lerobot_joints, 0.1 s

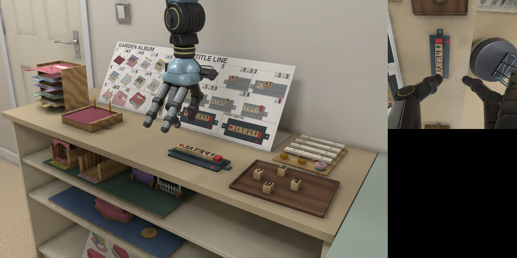R joints -24 69 -16 114 101 15 77, 563 85 953, 0 0 -100, -93 -36 0, 44, tips 0 -35 176, 30 125 157, 0 33 178, -30 125 157. Torso joints 898. Camera 34 -736 1302, 53 77 -37, 83 -56 2
{"j1.pos": -24.4, "j2.pos": 69.1, "j3.pos": -15.6, "j4.pos": 114.1, "j5.pos": 100.5, "j6.pos": 14.7, "j7.pos": 76.9, "grip.pos": 29, "thumb_x.pos": 0.0, "thumb_y.pos": -34.5, "thumb_z.pos": 175.5, "index_x.pos": 30.3, "index_y.pos": 124.7, "index_z.pos": 157.0, "middle_x.pos": 0.0, "middle_y.pos": 33.2, "middle_z.pos": 178.3, "ring_x.pos": -30.3, "ring_y.pos": 124.7, "ring_z.pos": 156.9, "t1.pos": 898.4}

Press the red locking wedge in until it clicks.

{"done": true}
